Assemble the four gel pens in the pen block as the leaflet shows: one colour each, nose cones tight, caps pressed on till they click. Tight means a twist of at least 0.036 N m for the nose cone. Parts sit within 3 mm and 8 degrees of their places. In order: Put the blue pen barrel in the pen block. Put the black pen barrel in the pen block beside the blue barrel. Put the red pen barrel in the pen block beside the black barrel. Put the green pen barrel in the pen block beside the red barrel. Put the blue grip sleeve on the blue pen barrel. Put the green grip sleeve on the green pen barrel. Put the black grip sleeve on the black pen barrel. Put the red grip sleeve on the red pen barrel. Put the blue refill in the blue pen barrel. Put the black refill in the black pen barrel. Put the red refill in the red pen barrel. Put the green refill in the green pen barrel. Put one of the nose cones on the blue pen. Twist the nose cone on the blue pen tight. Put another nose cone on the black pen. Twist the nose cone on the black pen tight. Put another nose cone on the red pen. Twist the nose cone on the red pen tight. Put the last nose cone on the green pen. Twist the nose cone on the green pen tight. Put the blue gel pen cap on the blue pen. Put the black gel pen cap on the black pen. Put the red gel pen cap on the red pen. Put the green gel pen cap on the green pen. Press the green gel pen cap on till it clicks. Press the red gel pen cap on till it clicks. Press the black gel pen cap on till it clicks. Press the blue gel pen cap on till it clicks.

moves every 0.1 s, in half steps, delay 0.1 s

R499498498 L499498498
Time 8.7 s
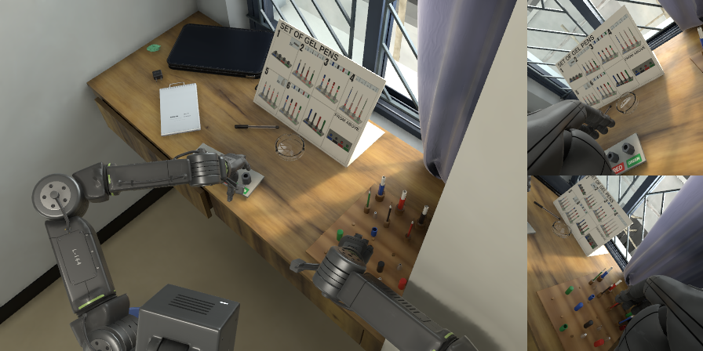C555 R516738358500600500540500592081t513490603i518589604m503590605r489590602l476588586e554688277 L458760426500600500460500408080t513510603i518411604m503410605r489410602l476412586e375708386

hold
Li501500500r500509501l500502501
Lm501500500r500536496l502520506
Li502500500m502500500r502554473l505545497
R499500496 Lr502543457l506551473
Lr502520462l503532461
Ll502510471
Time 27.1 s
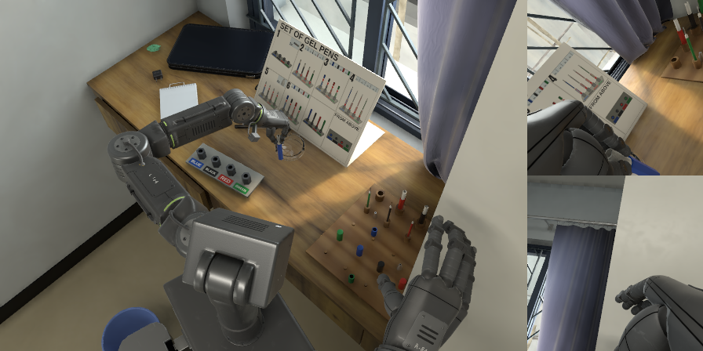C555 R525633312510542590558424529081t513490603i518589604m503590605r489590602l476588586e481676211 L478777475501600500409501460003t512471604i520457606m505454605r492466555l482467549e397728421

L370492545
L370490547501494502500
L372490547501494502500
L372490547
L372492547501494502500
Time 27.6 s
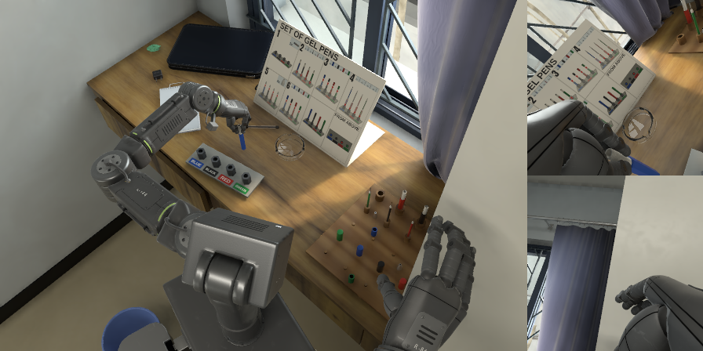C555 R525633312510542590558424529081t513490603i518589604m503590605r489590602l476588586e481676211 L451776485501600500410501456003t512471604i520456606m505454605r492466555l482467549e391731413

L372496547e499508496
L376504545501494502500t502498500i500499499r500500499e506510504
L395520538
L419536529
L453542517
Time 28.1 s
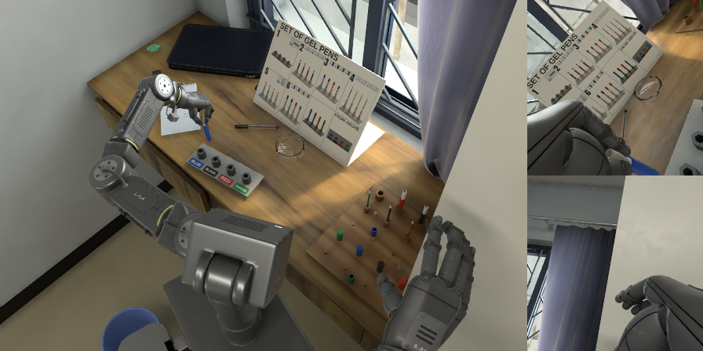C555 R525633312510542590558424529081t513490603i518589604m503590605r489590602l476588586e481676211 L425777494501600500411501453004t513472605i519457606m505454605r492467554l482467549e392733414

L477540508
L494526502
hold
hold
hold
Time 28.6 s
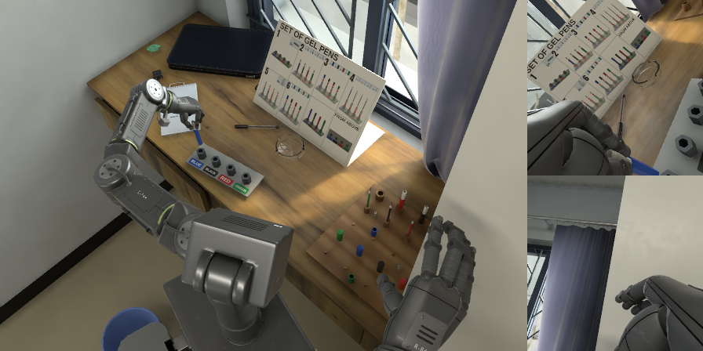C555 R525633312510542590558424529081t513490603i518589604m503590605r489590602l476588586e481676211 L420784496500600500412500453004t513472605i519457606m505454605r492467554l482467549e393735415

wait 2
L504498499
L506498500
Lt500497499
L504498499
hold
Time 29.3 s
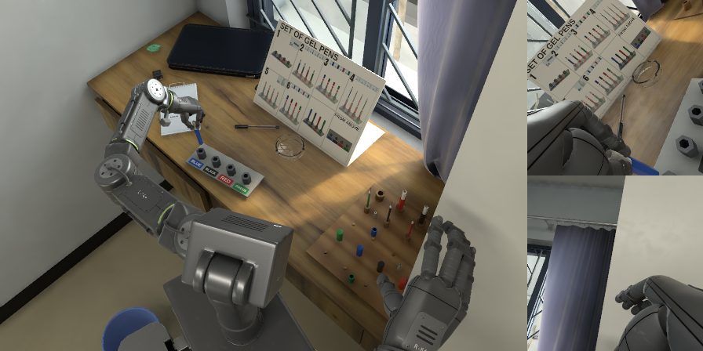C555 R525633312510542590558424529081t513490603i518589604m503590605r489590602l476588586e481676211 L421783496500600500412500453003t512472605i519457606m505454605r492467554l482467549e393734415

hold
L500508494498492501500
L498518488496484501500
L497522486495482504500
L497520486497484503500
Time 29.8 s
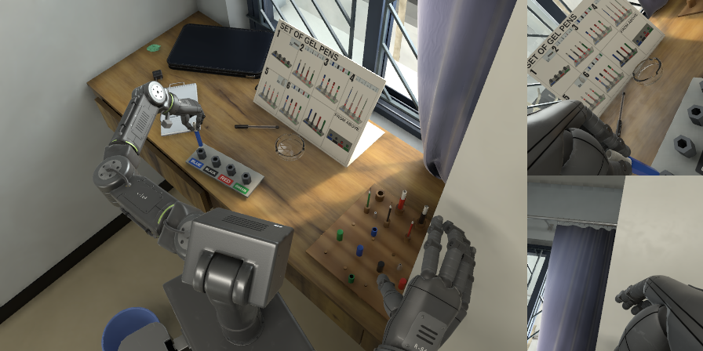C555 R525633312510542590558424529081t513490603i518589604m503590605r489590602l476588586e481676211 L421785495500600499414499449003t512472605i519457606m505454605r492467554l482467549e392735414

L499514492
L501512496498496501500
L499512498
L502514499
L502516499
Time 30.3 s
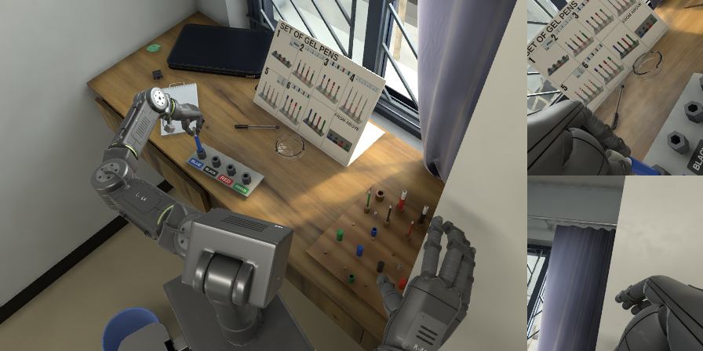C555 R525633312510542590558424529081t513490603i518589604m503590605r489590602l476588586e481676211 L420789494499600497417497444003t512472605i519457606m505454605r492467554l482467549e391736412

L502514499
L501508497
L501504497
hold
hold
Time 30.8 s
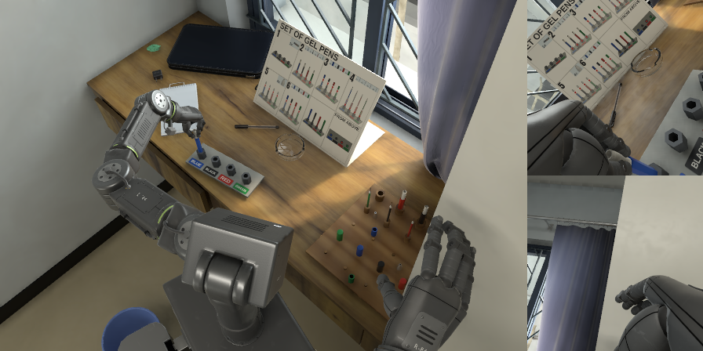C555 R525633312510542590558424529081t513490603i518589604m503590605r489590602l476588586e481676211 L420791494499600497417497444003t512472605i519457606m505454605r492467554l482467549e392736412

hold
L502510499
L502522499
L502530499
L502528499
L501518497
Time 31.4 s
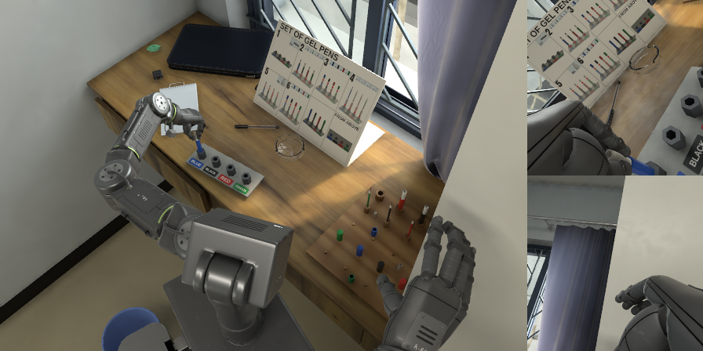C555 R525633312510542590558424529081t513490603i518589604m503590605r489590602l476588586e481676211 L420794494499600497417497444003t512471605i519457606m505454605r492467554l482467549e392737413

L501508497
hold
hold
Lt501498500
Lt500499500i500499500
Lt500501500m500499500
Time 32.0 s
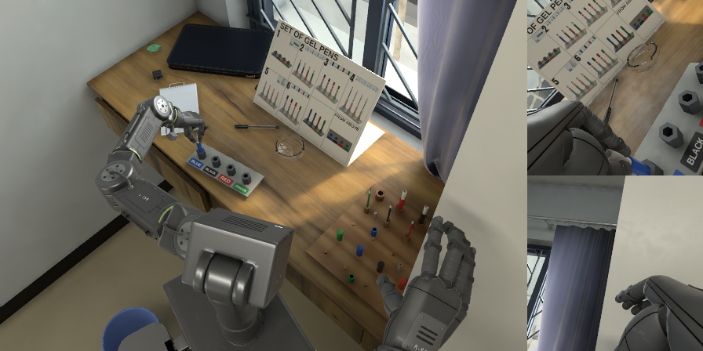C555 R525633312510542590558424529081t513490603i518589604m503590605r489590602l476588586e481676211 L420797494499600497417497444004t512472605i519457606m505454605r492467554l482467549e393738413

Lt500501500i500498501m500498500
Lt500502500i500497501m500497500
Lt500502500i500495501m500497500
Lt500505500i499493500m500494500
Lt501505500i500488500m500494501r500500501
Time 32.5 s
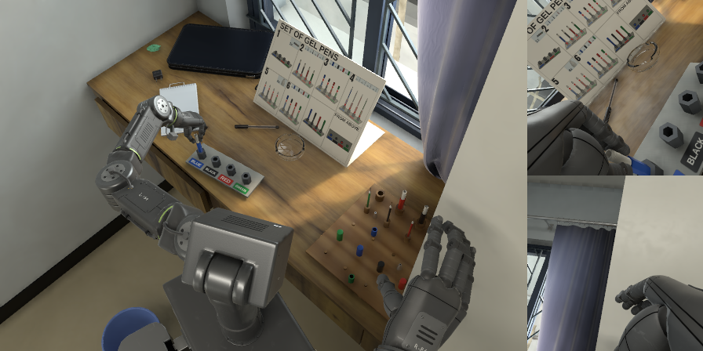C555 R525633312510542590558424529081t513490603i518589604m503590605r489590602l476588586e481676211 L420797494499600497417497444010t512475605i519455606m505449605r492467554l482467549e393738413

Lt501502499i501489499l500500501
Li501492499m500498500
Lt500499500i501498499
hold
hold
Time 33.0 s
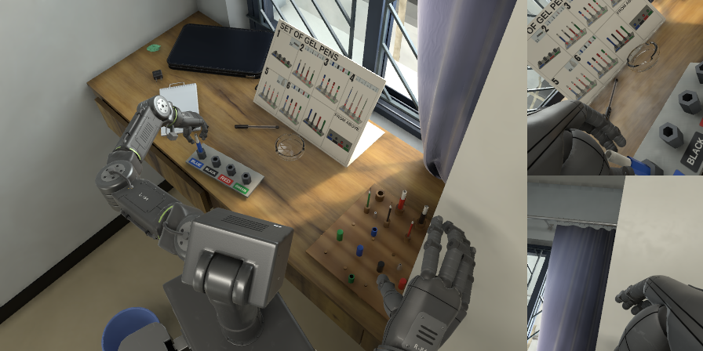C555 R525633312510542590558424529081t513490603i518589604m503590605r489590602l476588586e481676211 L420797494499600497417497444020t512477605i520444606m505445605r492467555l482467550e393738413

hold
L502480499
L504460499
L505436496
L514426491
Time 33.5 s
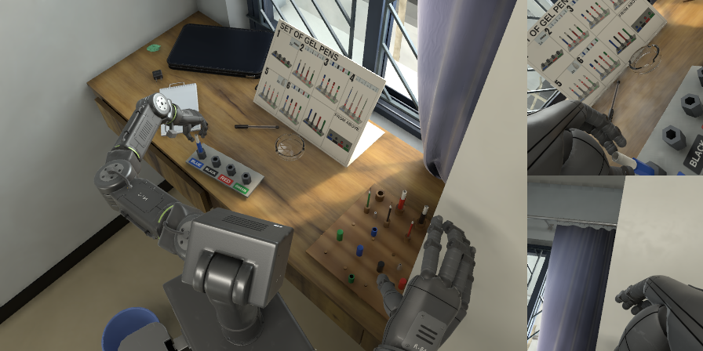C555 R525633312510542590558424529081t513490603i518589604m503590605r489590602l476588586e481676211 L420792494499600497417497444019t512477605i520445606m505445605r492467555l482467550e392736412

L541430479
L572444465500502500500
L602464452500506500500
L621478445500508500500e493494492
L629488440500510500500
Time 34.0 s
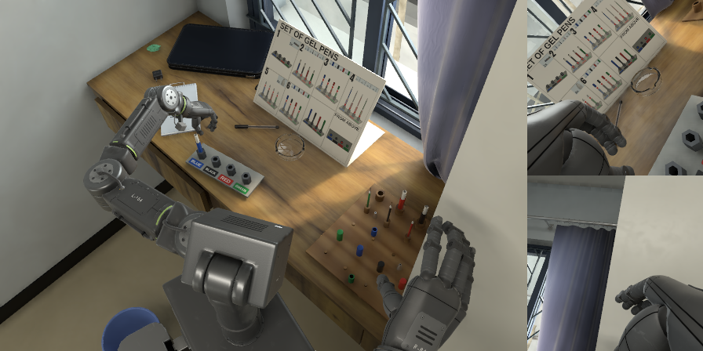C555 R525633312510542590558424529081t513490603i518589604m503590605r489590602l476588586e481676211 L435781487498600497416497446019t512477605i520445606m505445605r492467555l482467550e388732410

L635494438501512497500
L635496438501512497500
L634496436499512498500e518488525
L634496436499512498500e528488537
L634496436499512498500e535486543
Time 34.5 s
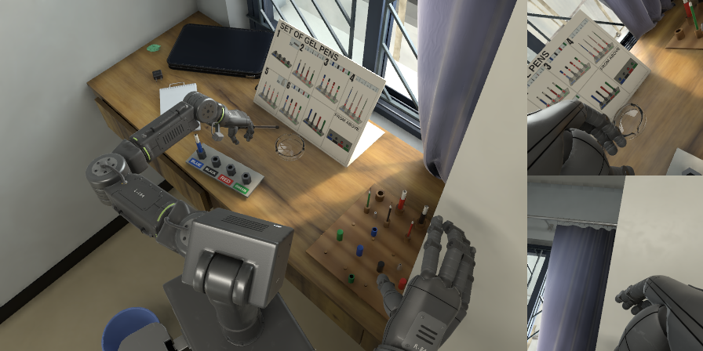C555 R525633312510542590558424529081t513490603i518589604m503590605r489590602l476588586e481676211 L462780475498600498412497453019t512477605i520445606m505445605r492467555l482467550e391730414

L635494438501512497500e541482547
L633494439499512498500e549478552
L633494439501512497500e562476558
L632496437499512498500
L632496437501512497500
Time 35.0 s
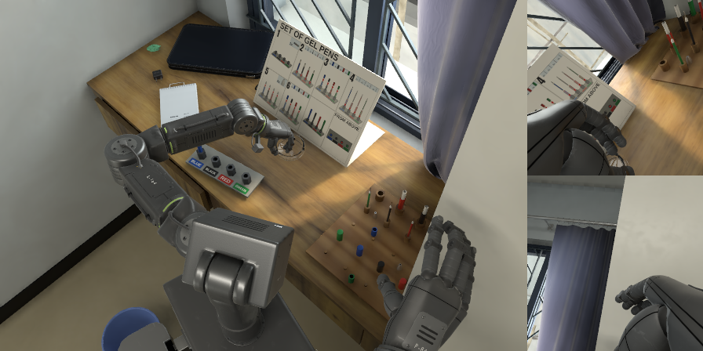C555 R525633312510542590558424529081t513490603i518589604m503590605r489590602l476588586e481676211 L490779463499600499408498460019t512477605i520445606m505445605r492467555l482467550e402725425

L632496437499512498500
L630496437501512497500
L630494437501512497500
L630494437502512499500
L630494437500512500500e629464538
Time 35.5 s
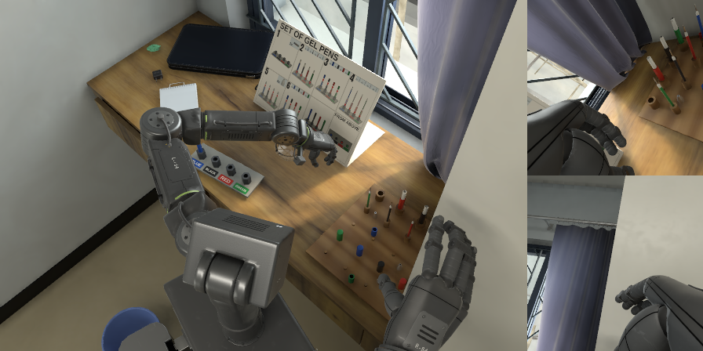C555 R525633312510542590558424529081t513490603i518589604m503590605r489590602l476588586e481676211 L515779451499600499405499468019t512477605i520445606m505445605r492467555l482467550e418719435

L632494437499512498500e634466530
L630494437501512497500e635468519
L630494437501512497500e633476509
L630494437501512497500e633478498
L630494437501510497500
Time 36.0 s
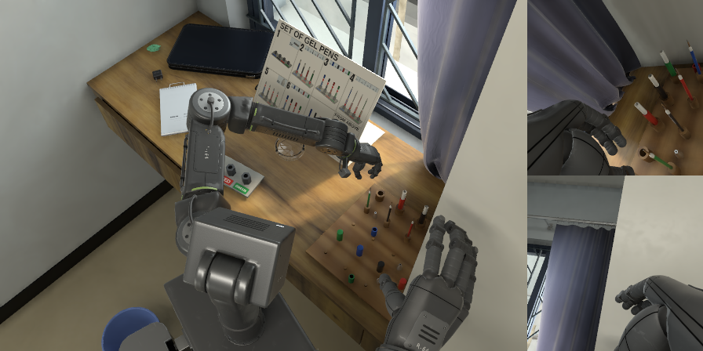C555 R526633312510542590558424529081t513490603i518589604m503590605r489590602l476588586e481676211 L545778437499600499403499477019t512477605i520445606m505445605r492467555l482467550e452711441

L629494440501510497500
L629498438501510497500
L624506442501508497500
L607522448501506497500e611512460
L584536461
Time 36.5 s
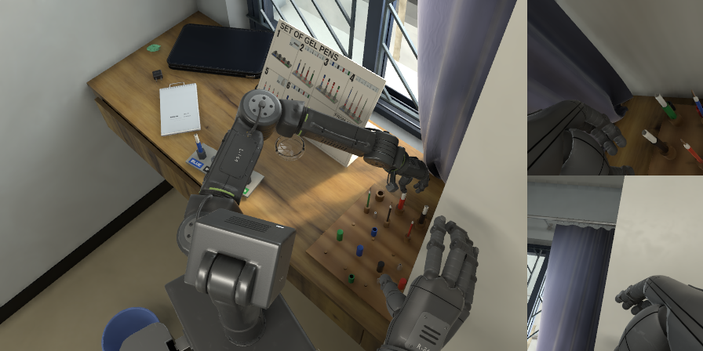C555 R526633312510542590558424529081t513490603i518589604m503590605r489590602l476588586e481676211 L572779425500600500401499484019t512477605i520445606m505445605r492467555l482467550e479711435

L551544475
L524540489
L506528498
hold
hold
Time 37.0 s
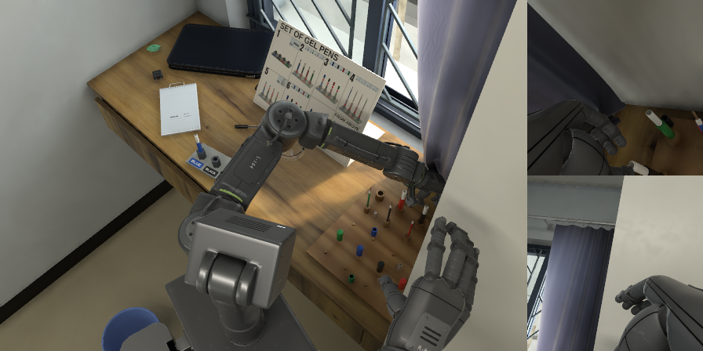C555 R526633312510542590558424529081t513490603i518589604m503590605r489590602l476588586e481676211 L579786422500600500401500484019t512477605i520445606m505445605r492467555l482467550e487715431

hold
L498498501
hold
L496506501
L495518504
L496536506
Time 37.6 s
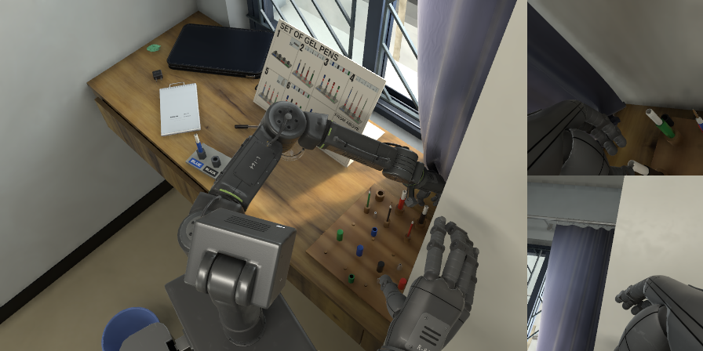C555 R526633312510542590558424529081t513490603i518589604m503590605r489590602l476588586e481676211 L579786422500600500401500484019t512477605i520445606m505445605r492467555l482467550e487716431

L497550503
L498552501500502500500
L497544499
L498528501
L497516499500500500500
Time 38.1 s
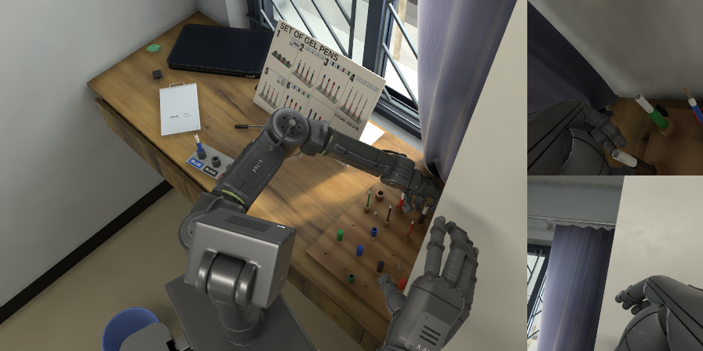C555 R526633312510542590558424529081t513490603i518589604m503590605r489590602l476588586e481676211 L579796423500600500401500485019t512477605i520445606m505445605r492467555l482467550e488722430

hold
hold
Lt500494500i500506500m500504501
hold
Lt500494500i500507500m500505500
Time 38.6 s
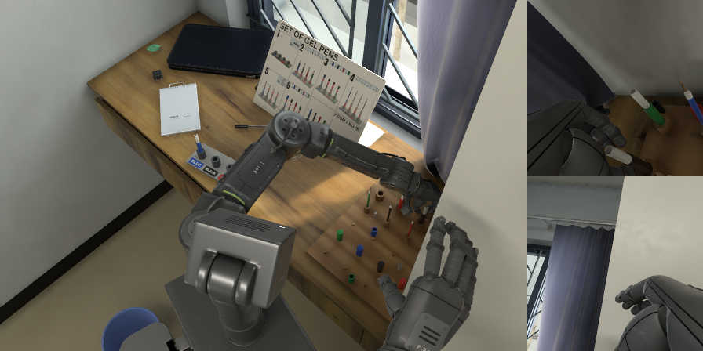C555 R526633312510542590558424529081t513490603i518589604m503590605r489590602l476588586e481676211 L579798423500600500401500485014t512474605i520448606m505447606r492467555l482467550e488722430

Lt500494500i500507500m500506500
Lt500495500i500507500m500506500
Lt500495499i500506499m500506499
Lt500497499i499503499m500501499
Ll501500499
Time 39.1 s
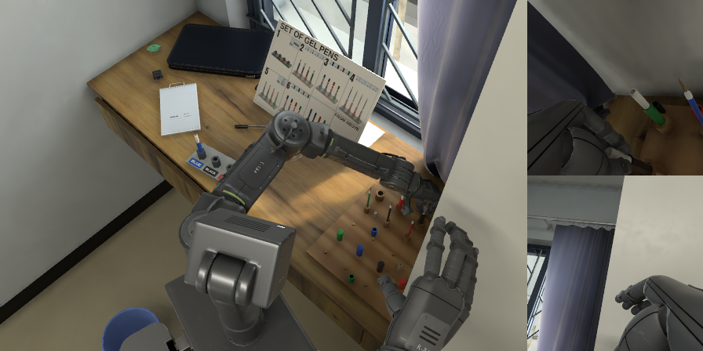C555 R526633312510542590558424529081t513490603i518589604m503590605r489590602l476588586e481676211 L579798422500600500401500485002t512469605i521456606m505453606r492467555l482467550e488722430

Lr500500499
Lt501497499i500501499m500501499
hold
hold
hold
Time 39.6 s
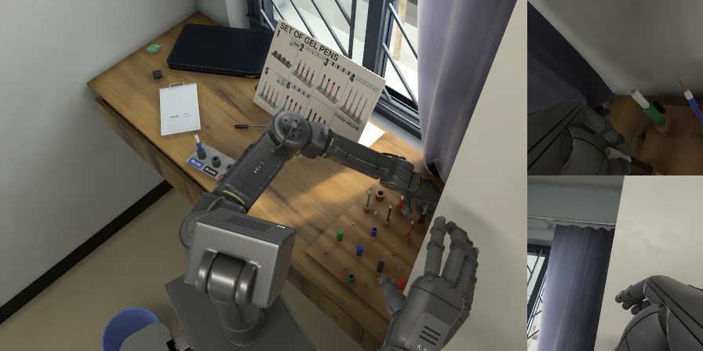C555 R526633312510542590558424529081t513490603i518589604m503590605r489590602l476588586e481676211 L579798423500600500401500485003t512469605i520455606m505452605r492467554l482467549e488722430

hold
hold
L496498499
hold
hold
hold
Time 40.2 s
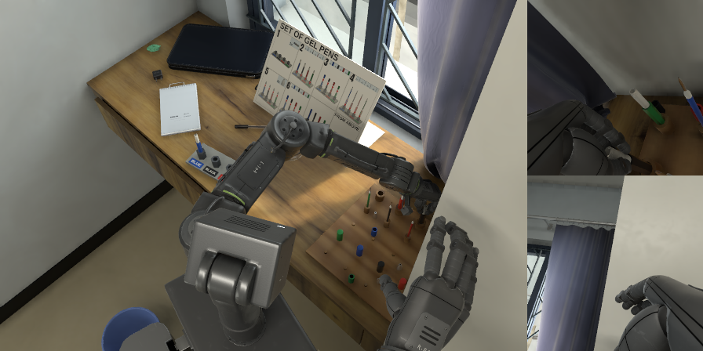C555 R526633312510542590558424529081t513490603i518589604m503590605r489590602l476588586e481676211 L578798423500600500401500485003t513469605i521455606m505452605r492467554l482467549e488722430

L497482499
L497462499e495474504
L497436499e492462507
L497416499500498500500e488452507
L498392501500494500500e486446507
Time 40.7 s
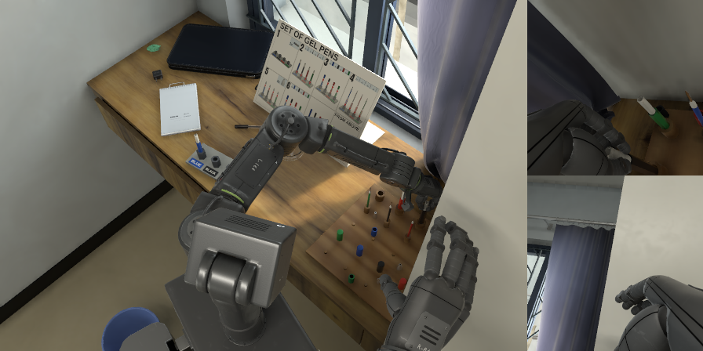C555 R526633312510542590558424529081t513490603i518589604m503590605r489590602l476588586e481676211 L578789423500600500401500484003t513469605i521455606m505452605r492467554l482467549e486717431

L496374499500490500500e481434505
L489368504500486500500
L476378509500482500500
L457400516501480502500
L435426526501478502500
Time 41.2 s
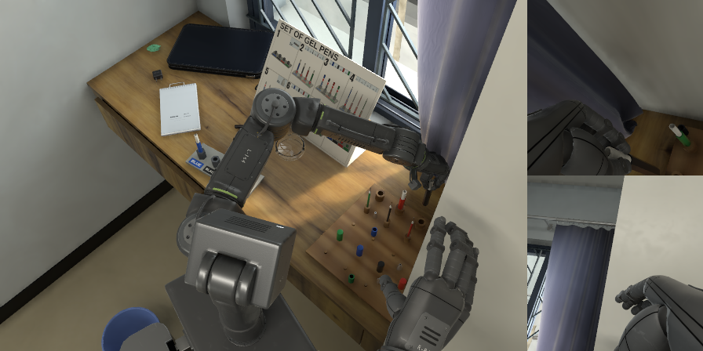C555 R526633312510542590558424529081t513490603i518589604m503590605r489590602l476588586e481676211 L575765424500600500403500474003t513469605i521455606m505452605r492467554l482467549e480704433

L411456537501476502500
L391482546500474500500
L377502553500472500500e385502529
L369512556498470501500
L367516555499470503500
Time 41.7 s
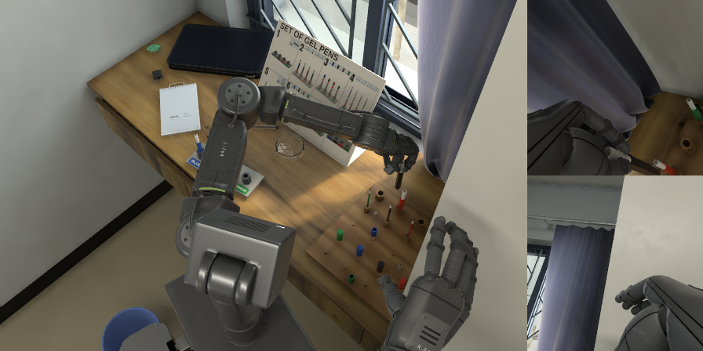C555 R526633312510542590558424529081t513490603i518589604m503590605r489590602l476588586e481676211 L554760434501600500410501457003t513469605i521455606m506452605r492467554l482467549e459703439

L365518556499468503500
L365518556501470502500
L365518556501470502500
L365518556501470502500
L365518556500468500500
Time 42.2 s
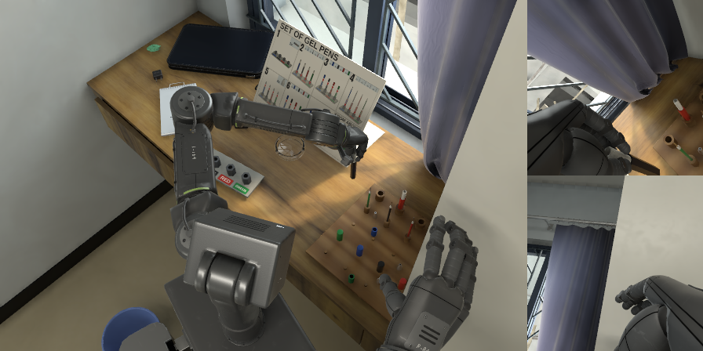C555 R526633312510542590558424529081t513490603i518589604m503590605r489590602l476588586e481676211 L529763444500600500420500440003t513469605i521455606m506452605r492467554l482467549e438709440

L365518556500468500500
L365518556501468502500
L365518556501470502500
L365518556501470502500e396562436
L366520558501468502500e407562432
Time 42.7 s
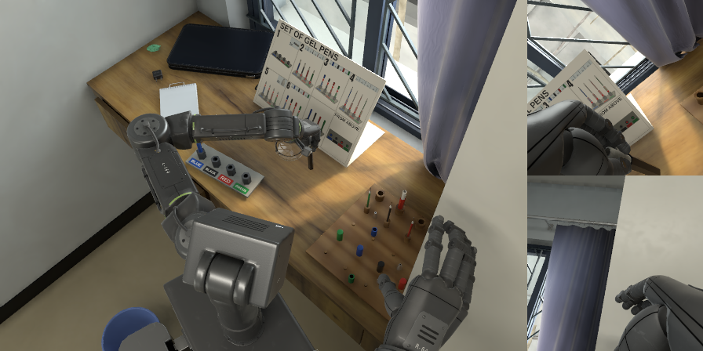C555 R525633312510542590558424529081t513490603i518589604m503590605r489590602l476588586e481676211 L498767457501600500437500422003t513469605i521455606m506452605r492467554l482467549e408723429

L367518555501468502500e419558430
L367520555499468503500e427548429
L367518555501470502500e436540430
L367518557501470502500e446534433
L367516557501470502500e454528438
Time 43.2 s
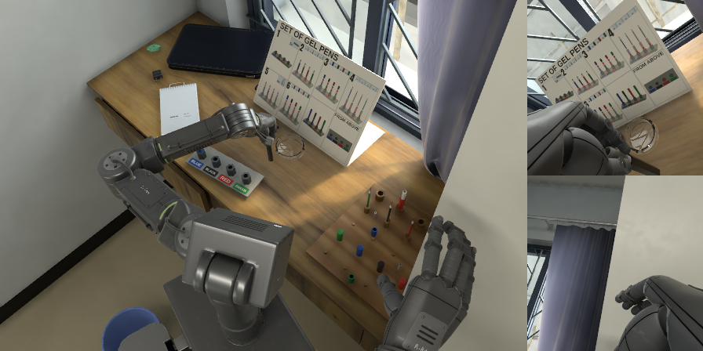C555 R525633312510542590558424529081t513490603i518589604m503590605r489590602l476588586e481676211 L471771469501600500456500410003t513469605i521455606m506452605r492467554l482467549e393734415

L367516557501468502500e460522442
L367518555501470502500e466518447
L369520556501472502500e473514455
L373526555501476502500e480512463
L391540546501482502500e485510471
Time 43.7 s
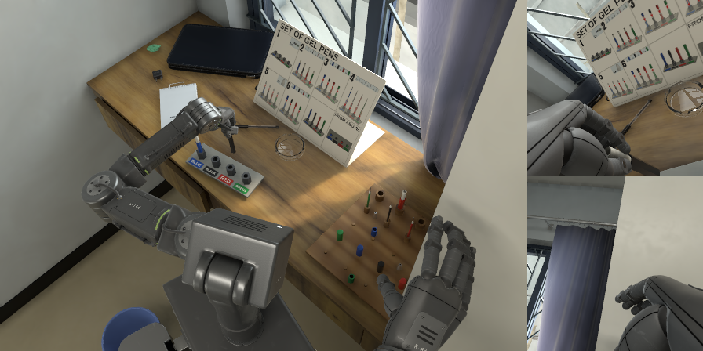C555 R525633312510542590558424529081t513490603i518589604m503590605r489590602l476588586e481676211 L443775481501600499475500403003t513469605i521455606m506452605r492467554l482467549e386738404

L413552536501488502500e490510478
L446554522e495510487
L474548510e499510492
L494530502
hold
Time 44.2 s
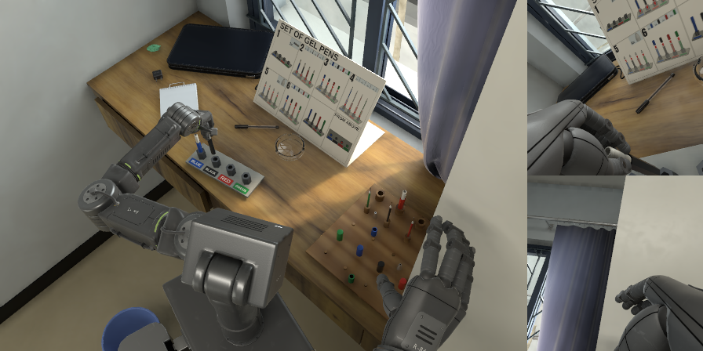C555 R525633312510542590558424529081t513490603i518589604m503590605r489590602l476588586e481676211 L431785486500600499480499402003t513469605i521455606m506452605r492467554l482467549e385740401

hold
L502498499
hold
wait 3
L506498498
hold
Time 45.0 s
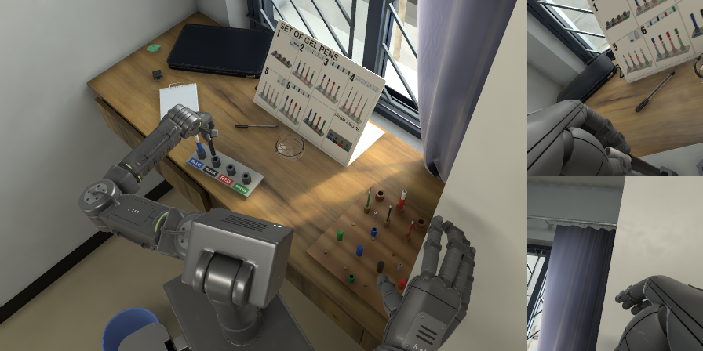C555 R525633312510542590558424529081t513490603i518589604m503590605r489590602l476588586e481676211 L431785486500600500480500402003t513469605i521455606m506452605r492467554l482467549e385740401

hold
hold
hold
L503502497500492500500
L503504497500484500500
L505506496498478501500
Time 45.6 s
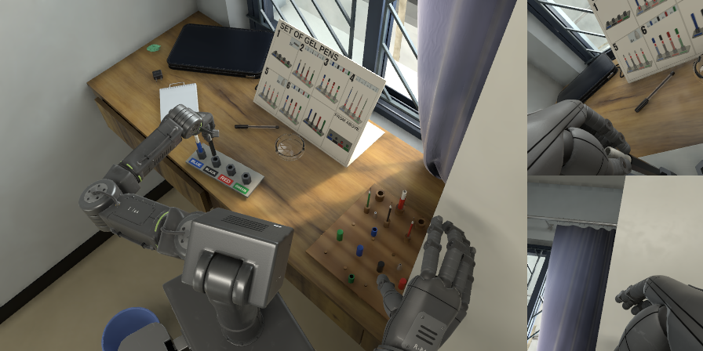C555 R525633312510542590558424529081t513490603i518589604m503590605r489590602l476588586e481676211 L432786486500600500484500401003t513469605i521455606m506452605r492467554l482467549e385740401

L503506497499478503500
L503508497499478503500
L502508495499480503500
L502508495
L503508497500492500500
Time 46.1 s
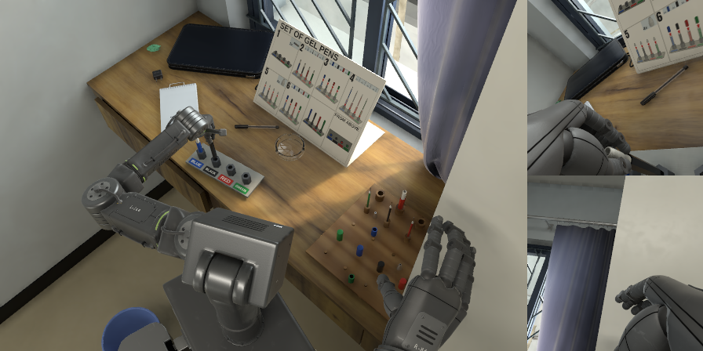C555 R525633312510542590558424529081t513490603i518589604m503590605r489590602l476588586e481676211 L432788485499600498499498400003t513469605i521455606m506452605r492467554l482467549e386740403

L501510497
L502514499
L502516499
L502516499e502508499
Le502508499
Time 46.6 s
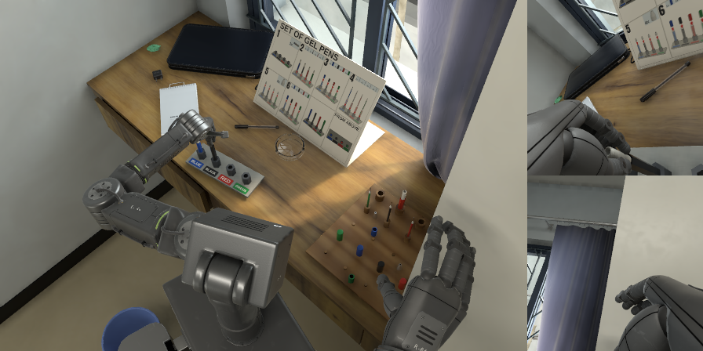C555 R525633312510542590558424529081t513490603i518589604m503590605r489590602l476588586e481676211 L432791485499600499500499400003t513469605i521455606m506452605r492467554l482467549e386741403

L501504497
hold
hold
hold
L502510499
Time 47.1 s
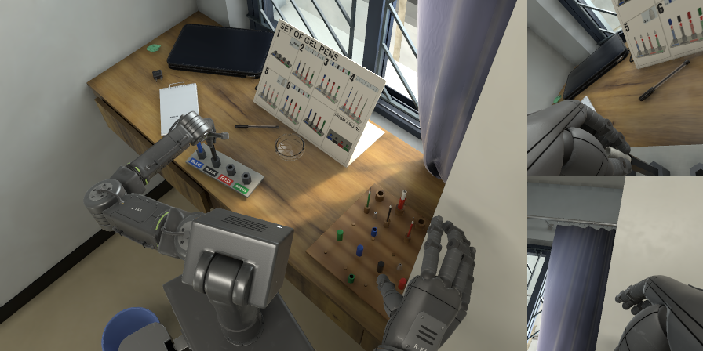C555 R525633312510542590558424529081t513490603i518589604m503590605r489590602l476588586e481676211 L432791485499600499500499400003t513469605i521455606m506452605r492467554l482467549e386742403

L502524499
L502530499
L502528499
L501518497
hold
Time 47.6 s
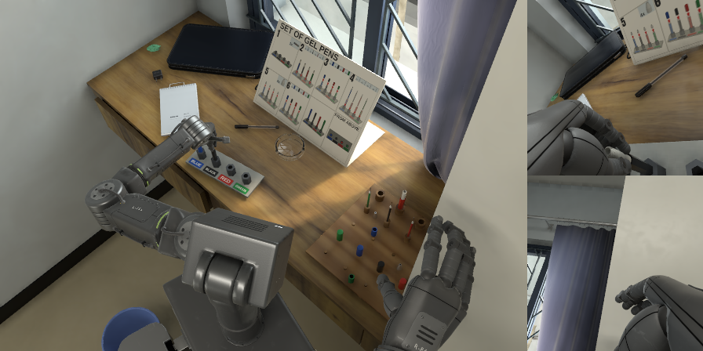C555 R525633312510542590558424529081t513490603i518589604m503590605r489590602l476588586e481676211 L432796485499600499500499400003t513469605i521455606m506452605r492467554l482467549e387742403

hold
hold
Lm500501500
Lt500499500i500501500
Lt500501500i500499500m500499500
Lt500502500i500499500
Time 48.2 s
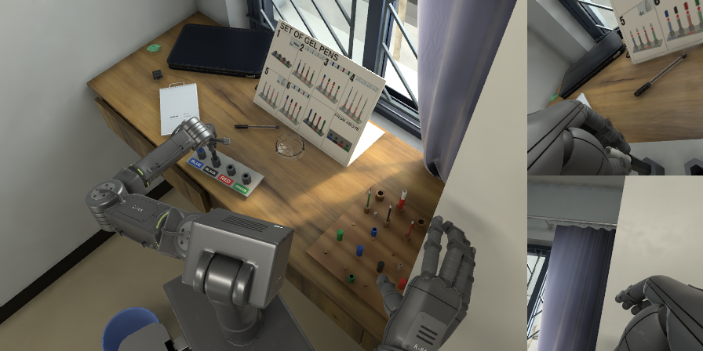C555 R525633312510542590558424529081t513490603i518589604m503590605r489590602l476588586e481676211 L432797485499600499500499400004t512469605i521454606m506452606r492467554l482467549e387743403

Lt500502500i500498500m500498500
Lt500503500i500497500m500497500
Lt500505500i500492500m500494500
Lt500505500i500492500r500500501
Li499494500l500500501
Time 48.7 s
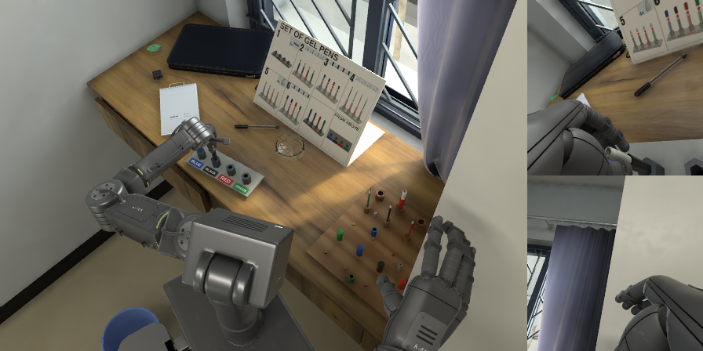C555 R525633312510542590558424529081t513490603i518589604m503590605r489590602l476588586e481676211 L432797485499600499500499400011t512473605i521450606m506448605r492467554l482467549e387743403

hold
hold
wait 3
L502480499
L502462499e497496499
L506440498e496490499
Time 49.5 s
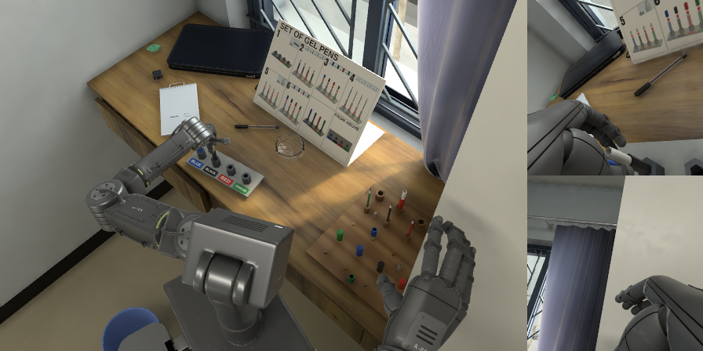C555 R525633312510542590558424529081t513490603i518589604m503590605r489590602l476588586e481676211 L432796485499600499500499400019t512476605i520444606m506445606r492467555l482467550e387742403

L514428493500502500500e497486503
L541432483500506500500
L571444472500512500500e504466524
L601464463500520500500
L620478456500528500500
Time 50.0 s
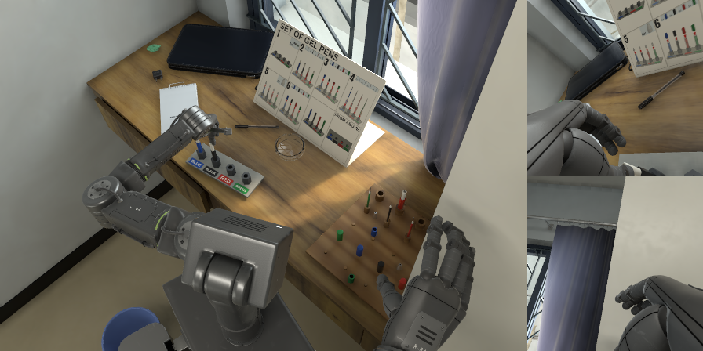C555 R525633312510542590558424529081t513490603i518589604m503590605r489590602l476588586e481676211 L439783483499600499496499400019t512476605i520444606m506445606r492467555l482467550e387737406

L629490451500534500500
L633494449500538500500
L632494448500540500500e541484553
L633494449499540498500
L631494450499540498500
